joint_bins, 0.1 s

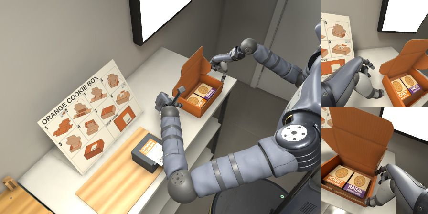R joints 2 27 0 118 35 -75 26, 490 -245 946, 3 34 -94, 100 -8 0, 52, tips 15 1 124, 15 93 126, 6 44 74, -10 40 66, -21 39 60. L joints 61 43 -82 97 63 -25 64, 564 32 987, -12 -70 -70, -99 16 0, 47, tips 15 -4 125, 16 -89 125, 6 -44 74, -10 -40 66, -21 -39 59. Torso joints 793. Base. Camera 156 757 1962, 35 -53 -78, -85 -53 -2

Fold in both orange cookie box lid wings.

128 128 128 128 127 128 129 140 128 128 128 128 128 128 128 128 128 128 128 128 128 128 128 125 124 132 130 117 124 137 125 128 128 128 128 128 128 128 128 128 128 128 128 128 128 128 128 128 128 128
